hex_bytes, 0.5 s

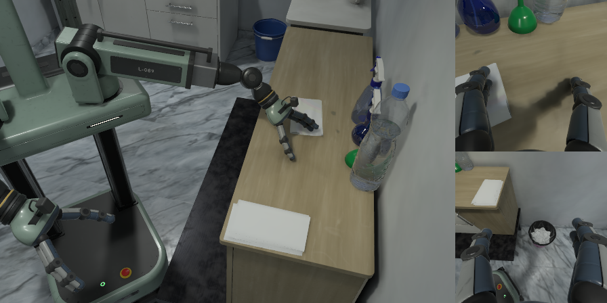R -255 648 375, 78 60 -16, -18 -3 -98, 126, tips 0 -75 146, 12 74 147, -12 74 147. L 230 800 835, 65 64 -40, -55 3 -84, 126, tips 0 75 146, 12 -74 147, -12 -74 147. Camera 1749, 0 71 70, 100 -1 0

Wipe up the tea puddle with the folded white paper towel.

8008008008008008000008008008008008008008008008007F68A37F17B380985113C800800800800800800800800800
